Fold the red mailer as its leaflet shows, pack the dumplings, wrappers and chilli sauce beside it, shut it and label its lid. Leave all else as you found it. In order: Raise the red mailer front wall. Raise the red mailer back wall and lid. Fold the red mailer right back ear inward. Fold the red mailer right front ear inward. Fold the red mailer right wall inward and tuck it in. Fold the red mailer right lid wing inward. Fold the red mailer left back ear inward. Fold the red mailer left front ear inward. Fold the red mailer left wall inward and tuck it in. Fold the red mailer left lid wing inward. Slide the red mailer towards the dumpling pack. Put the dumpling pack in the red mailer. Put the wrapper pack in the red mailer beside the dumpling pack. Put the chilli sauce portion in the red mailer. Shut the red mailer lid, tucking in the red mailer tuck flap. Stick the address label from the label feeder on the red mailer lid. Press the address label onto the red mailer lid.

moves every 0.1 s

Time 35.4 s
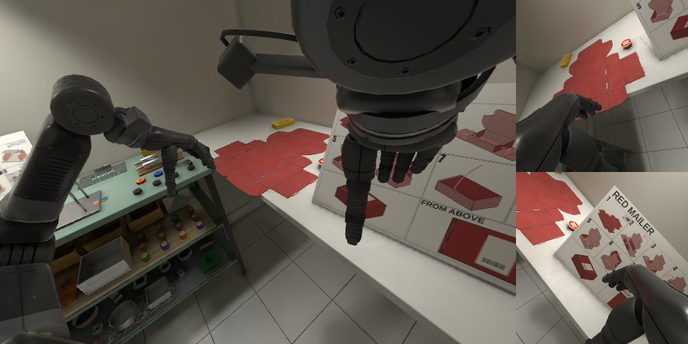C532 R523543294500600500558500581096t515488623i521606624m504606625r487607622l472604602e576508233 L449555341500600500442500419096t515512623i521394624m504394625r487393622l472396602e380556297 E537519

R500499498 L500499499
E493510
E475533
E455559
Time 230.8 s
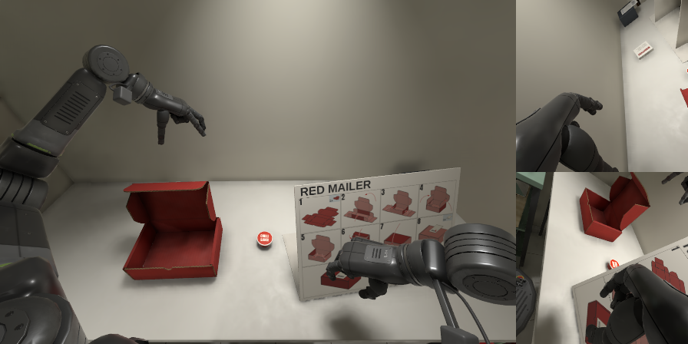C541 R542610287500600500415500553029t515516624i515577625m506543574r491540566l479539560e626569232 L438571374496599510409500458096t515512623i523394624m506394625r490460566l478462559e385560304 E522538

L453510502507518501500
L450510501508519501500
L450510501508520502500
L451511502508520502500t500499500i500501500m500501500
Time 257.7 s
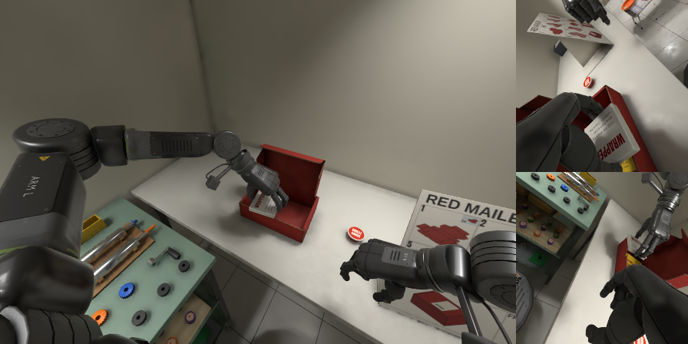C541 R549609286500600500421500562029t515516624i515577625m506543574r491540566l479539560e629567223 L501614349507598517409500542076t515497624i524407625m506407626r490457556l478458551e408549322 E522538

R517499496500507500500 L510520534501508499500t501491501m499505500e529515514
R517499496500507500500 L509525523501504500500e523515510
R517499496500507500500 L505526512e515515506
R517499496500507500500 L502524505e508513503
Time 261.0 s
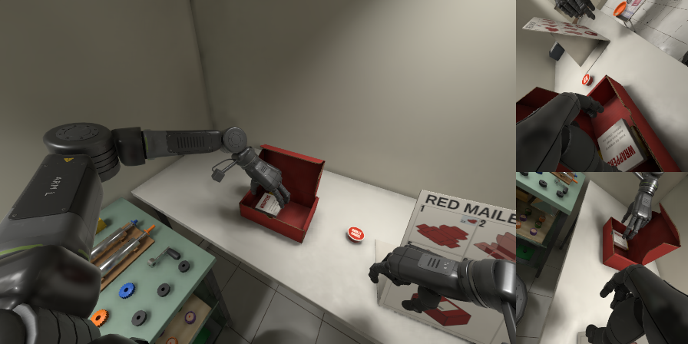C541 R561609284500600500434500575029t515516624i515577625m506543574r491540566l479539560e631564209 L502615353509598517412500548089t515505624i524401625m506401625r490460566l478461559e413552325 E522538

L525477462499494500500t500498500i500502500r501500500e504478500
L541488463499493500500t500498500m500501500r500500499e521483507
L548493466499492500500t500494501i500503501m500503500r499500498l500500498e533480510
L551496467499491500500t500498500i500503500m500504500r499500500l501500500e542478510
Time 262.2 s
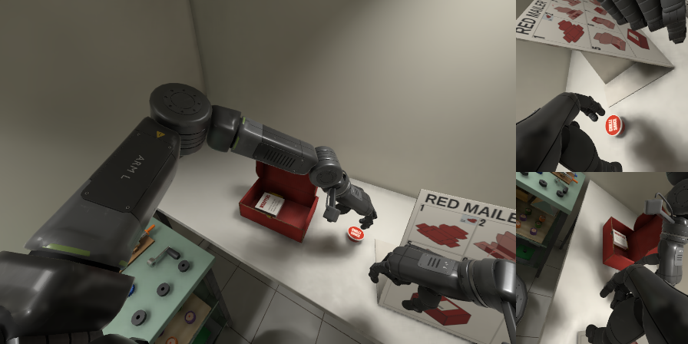C541 R561609284500600500434500575029t515516624i515577625m506543574r491540566l479539560e630564209 L560617331502599516402499517071t515494625i523408625m506410625r490460565l479461559e461538328 E522538

L551515507500492499500t500502500i500501500r500500501l500500501
L534510505r500500501l500500501
hold
L500499502
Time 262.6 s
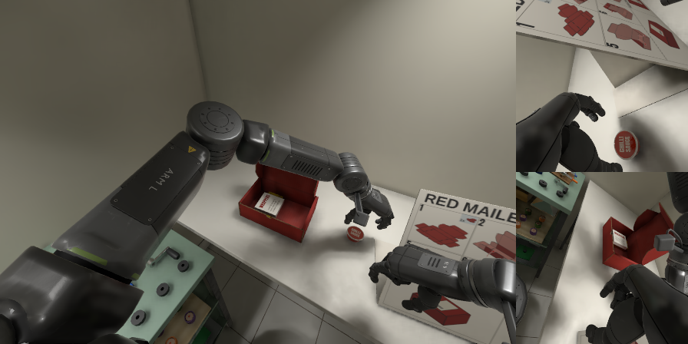C541 R561609284500600500434500575029t515516624i515577625m506543574r491540566l479539560e630564209 L571621332501599515401499512074t515497625i523408625m506409625r490460566l478461560e474545325 E522538

hold
hold
hold
hold
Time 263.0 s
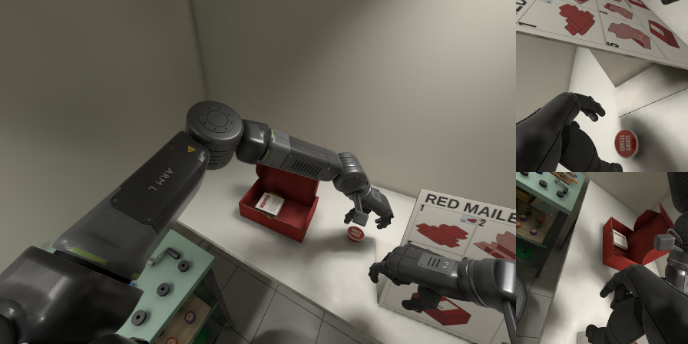C541 R561609284500600500434500575029t515516624i515577625m506543574r491540566l479539560e630564209 L571621333502599516401500512074t515497625i523408625m506409625r490460566l478461560e474544325 E522538

L498499500
hold
hold
hold
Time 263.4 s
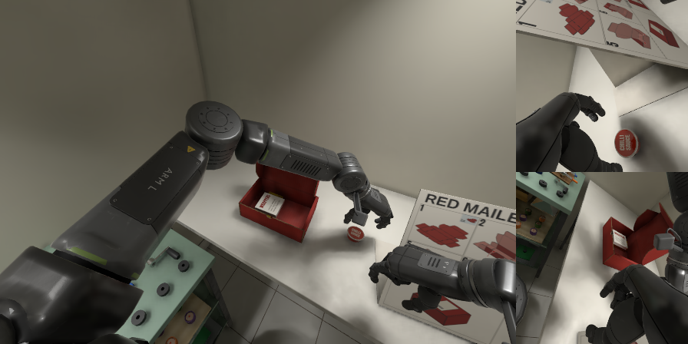C541 R561609284500600500434500575029t515516624i515577625m506543574r491540566l479539560e630564209 L571621333502599516401500512074t515497625i523408625m506409625r490460566l478461560e474544326 E522538

L499518500
L498536501t500495500i500502500m500502500r500500499l501500499
L498543500t500498500r500500501
L499532501i500501500r500500501e504527500
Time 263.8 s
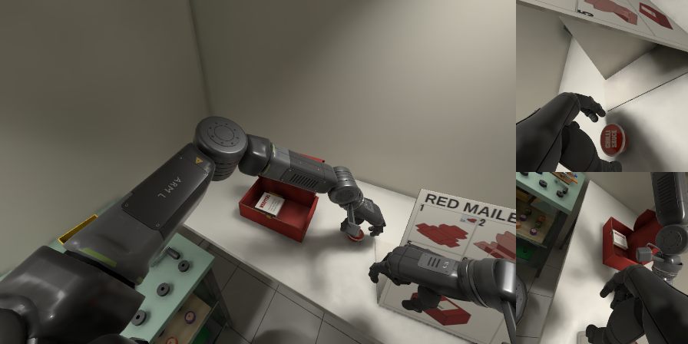C541 R561609284500600500434500575029t515516624i515577625m506543574r491540566l479539560e630564209 L571633333501599515401500512070t515495625i523410625m506410625r490460566l479461559e476552326 E522538

L499517499t500494500i500503500m500504500r500500498l500500499
Lt500499500i501500500m501501500r500500499l500500501
Lt500495500i500503500m500503500r500500499l500500499
Lt500499500m500503500r500500501l500500501
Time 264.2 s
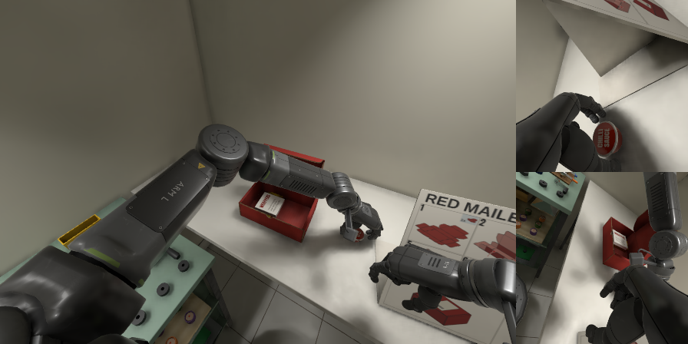C541 R561609283500600500434500575029t515516624i515577625m506543574r491540566l479539560e630564209 L571636333502599516401500512063t515491625i524412625m506413625r490460565l479461559e476555326 E522538

Lt500493500i500508500m500508500
Lt499489500i500512500m500512500
Lt499489500i500512500m500512500
Lt500499500i500504500m500501500
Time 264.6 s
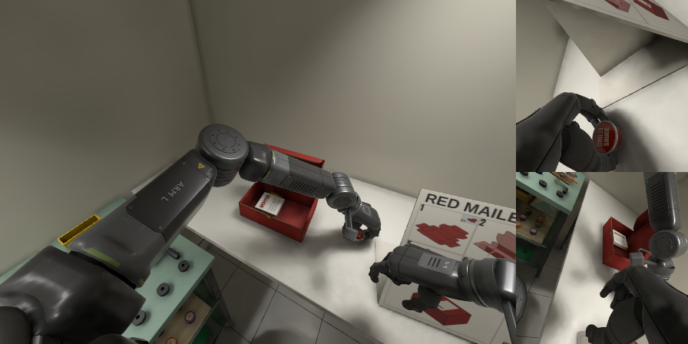C541 R561609283500600500434500575029t515516624i515577625m506543574r491540566l479539560e630564209 L571636333502599516401500512044t515483625i524424626m506424626r490460566l479461560e476555326 E522538

Lt500498499i500499500m500500499r500500499l500500499
Lt501495499m500501499r500500497l501500497
Li500500499
L499497500t500494499i500504499m500506499r500500497l501500497
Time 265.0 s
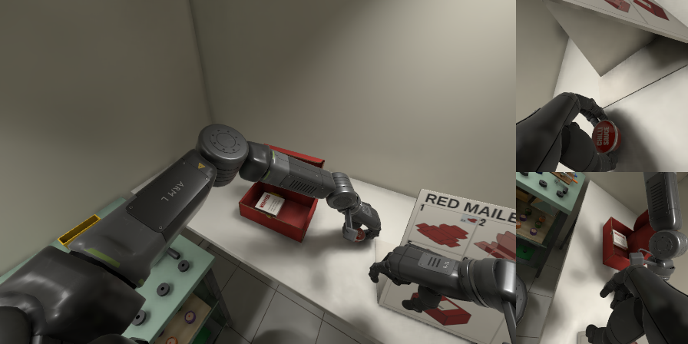C541 R561609283500600500434500575029t515516624i515577625m506543574r491540566l479539560e630564209 L571636333502599516401500512044t516482624i524423625m506423625r490460563l479461557e476555326 E522538

L499487500r500500497
L499476500r500500497l500500498
L499469499t500494499r500500497l500500498
L499469499r500499498l500499498
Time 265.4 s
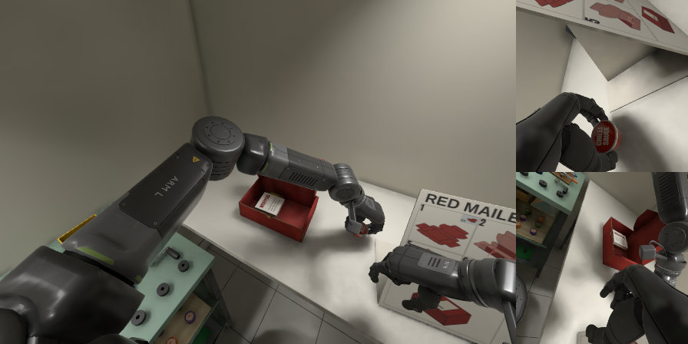C541 R561609283500600500434500575029t515516624i515577625m506543574r491540566l479539560e630564209 L571628333502599516401500512042t515481624i524424625m506425625r490460560l479461554e474552326 E522538

L499479499r500499498
L498490500
Lr499499499l500499499
hold
hold
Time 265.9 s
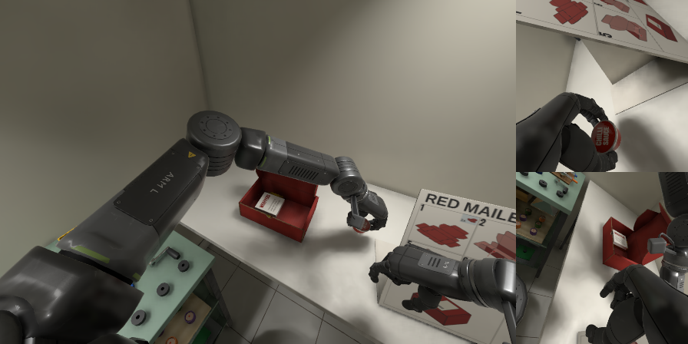C541 R561609283500600500434500575029t515516624i515577625m506543574r491540566l479539560e630564209 L571624333502599516401500512042t515481624i524424625m506425625r490459558l478459553e473549326 E522538

L487492496500492500500r500499499e493485501
L475486492500484500500e480479504
L467480490500479500500e471480506
L465481490500479500500e473484505
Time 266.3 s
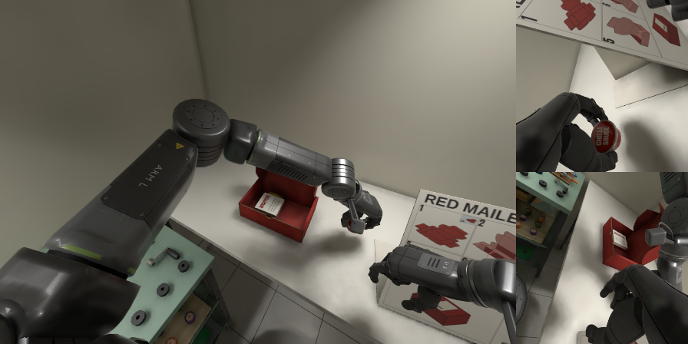C541 R561609284500600500434500575029t515516624i515577625m506543574r491540566l479539560e630565209 L563621331499599516400500495042t515481624i524424625m506425625r490458557l478459553e467544328 E522538

L467482493500479500500
L467484495500478500500
L466487498499478500500
L465489502500479500500
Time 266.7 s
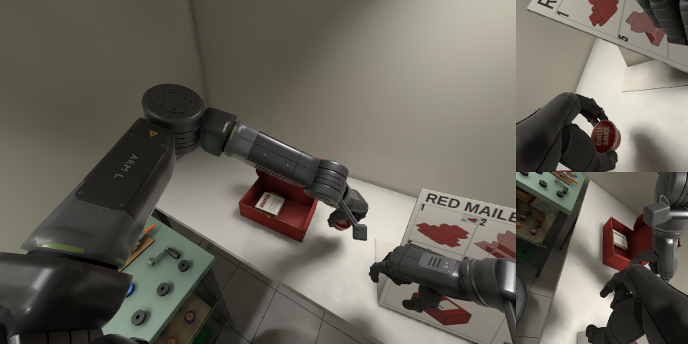C541 R561609283500600500434500575029t515516624i515577625m506543574r491540566l479539560e630564209 L551614329495599515405500467042t515481624i524424625m506425625r490458557l478459553e457538329 E522538

L465493506500479500500
L464495510500479500500e480492500
L464497512500479500500
L464497513500479501500
